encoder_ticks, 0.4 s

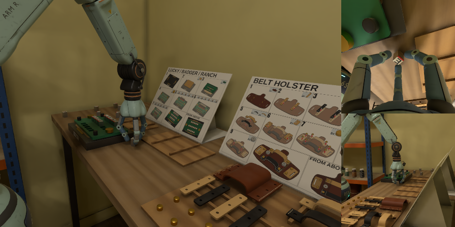R joints -10 24 113 -4 34 67, 425 74 30, 0 -1 -100, 59 -81 1, 34, tips 0 -25 147, 22 12 147, -21 12 146. Torso joints 259. Base. Camera 1 -541 337, 68 68 -27, 71 -70 3
1937,2327,3333,2006,2436,2809,34,0,-25,147,22,12,147,-21,12,146,259,0,0,2048

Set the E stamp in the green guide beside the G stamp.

1937,2327,3331,2007,2440,2963,23,0,-18,147,17,9,147,-17,10,146,259,0,0,2048
